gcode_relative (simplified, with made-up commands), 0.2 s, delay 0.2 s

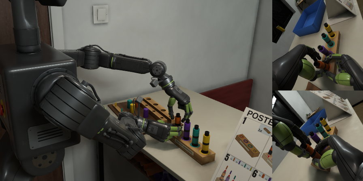R 594 19 821, 96 0 -28, 0 -100 0, 17, tips 14 30 125, 23 62 124, 7 63 125, -10 43 56, -22 42 51. L 601 22 866, -1 0 -100, -56 83 1, 32, tips 15 -23 124, 24 -69 125, 6 -70 125, -10 -41 62, -21 -39 56. Base. Camera -164 -784 1405, 53 77 -36, 83 -56 2

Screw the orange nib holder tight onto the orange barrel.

T1 G91 G1 X0.0 Y0.0 Z0.0 A0.0 B0.0 C0.0 S2.1
T2 G91 G1 X-0.2 Y-0.8 Z0.3 A0.1 B0.0 C16.9 S31.1
